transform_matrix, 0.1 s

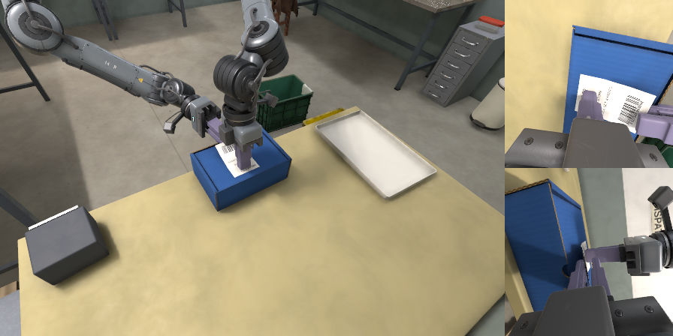R 541 5 97, 97 22 -13, 13 1 99, 12. L 622 8 89, 14 1 -99, -99 -1 -14, 0. Base. Camera 977 -201 555, -54 36 -76, 51 86 4
right matrix: -0.224 0.135 0.965 0.541 0.974 0.013 0.224 0.005 0.018 0.991 -0.134 0.097; gripper: 0.012
left matrix: 0.013 -0.990 0.138 0.622 -1.000 -0.012 0.007 0.008 -0.005 -0.138 -0.990 0.089; gripper: 0.000
base: 0.000 0.000 0.000

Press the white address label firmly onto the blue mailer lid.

right matrix: -0.224 0.134 0.965 0.530 0.974 0.015 0.224 0.005 0.016 0.991 -0.134 0.099
left matrix: 0.016 -0.990 0.141 0.621 -1.000 -0.016 0.005 0.008 -0.002 -0.141 -0.990 0.083
